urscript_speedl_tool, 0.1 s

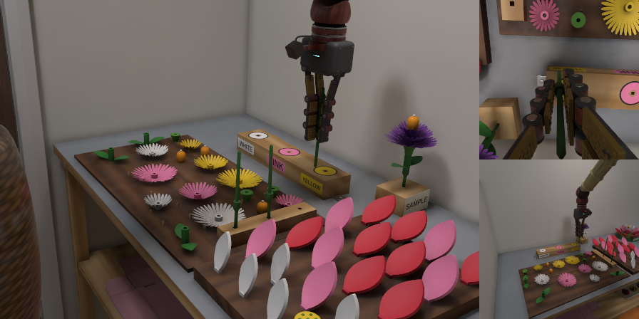R 165 347 1026, -1 100 -1, -61 0 79, 10. Camera 489, 1 37 93, 100 -3 0

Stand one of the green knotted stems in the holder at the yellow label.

speedl(in_tool([-0.059, 0.024, 0.010, 0.00, 0.00, 0.00]), a=5)
rq_move(240)
